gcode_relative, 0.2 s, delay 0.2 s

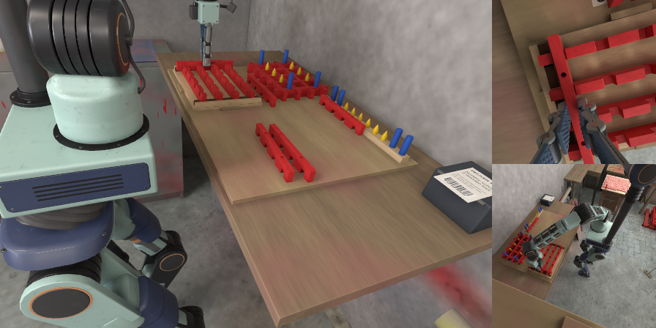R 353 515 927, 1 0 -100, 1 -100 0, 13. Base. Camera 64 -506 1273, 35 73 -59, 93 -36 10

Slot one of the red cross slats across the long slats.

G91 G1 X0.1 Y0.0 Z-2.6 A0.0 B0.0 C0.0 S0.0
